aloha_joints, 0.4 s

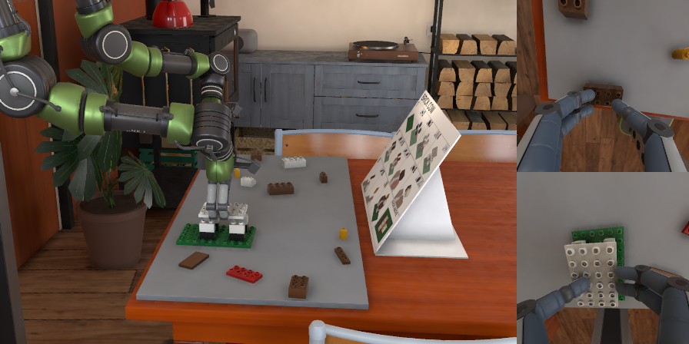R joints -9 7 75 48 -76 92, 496 -53 78, 1 13 -99, -3 -99 -13, 32, tips 0 -25 130, 12 24 131, -12 24 131. L joints 45 11 69 29 -106 50, 397 461 58, 0 2 -100, 5 -100 -2, 23, tips 0 21 146, 12 -20 147, -12 -20 147. Torso joints 751. Base. Camera 676 -1327 610, -8 94 -33, 100 8 0
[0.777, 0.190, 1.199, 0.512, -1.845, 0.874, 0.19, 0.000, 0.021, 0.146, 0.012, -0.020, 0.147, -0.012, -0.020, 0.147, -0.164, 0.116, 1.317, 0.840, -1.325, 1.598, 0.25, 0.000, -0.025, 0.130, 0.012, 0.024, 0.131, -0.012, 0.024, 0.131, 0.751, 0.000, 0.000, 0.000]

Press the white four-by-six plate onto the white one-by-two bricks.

[0.777, 0.190, 1.199, 0.512, -1.845, 0.874, 0.19, 0.000, 0.021, 0.146, 0.012, -0.020, 0.147, -0.012, -0.020, 0.147, -0.173, 0.132, 1.284, 0.827, -1.328, 1.588, 0.14, 0.000, -0.014, 0.124, 0.012, 0.016, 0.128, -0.012, 0.016, 0.128, 0.751, 0.000, 0.000, 0.000]
